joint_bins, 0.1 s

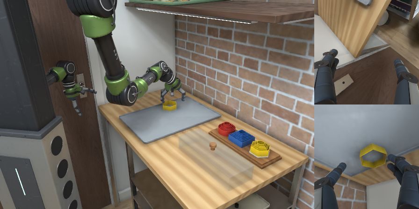R joints 14 10 85 -32 -62 -100, 615 -379 73, 37 7 -92, -20 98 0, 98, tips 0 -58 146, 12 57 147, -12 57 147. L joints -18 -8 112 4 -108 -3, 458 79 99, 53 -27 -80, -76 27 -60, 126, tips 0 75 145, 12 -74 147, -12 -74 147. Torso joints 769. Base. Camera -713 -603 682, 88 21 -43, 21 -98 -4

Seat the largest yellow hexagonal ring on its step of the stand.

127 129 124 128 131 131 198 128 128 128 128 128 128 128 128 128 128 128 128 128 128 128 255 128 128 128 128 128 128 128 128 128 128 128 128 128
